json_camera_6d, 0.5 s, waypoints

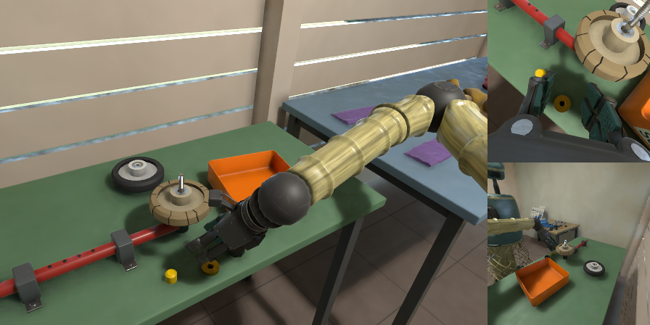R -75 163 754, -61 45 65, 48 -44 76, 56. Camera 628, 9 -83 -54
{"arm": {"position": [-0.075, 0.163, 0.754], "rotation": [-0.628, -0.776, -0.054, 0.481, -0.441, 0.758], "gripper": 0.056}}

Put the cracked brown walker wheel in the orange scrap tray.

{"arm": {"position": [-0.074, 0.057, 0.696], "rotation": [-0.632, -0.773, -0.051, 0.481, -0.443, 0.757], "gripper": 0.056}}
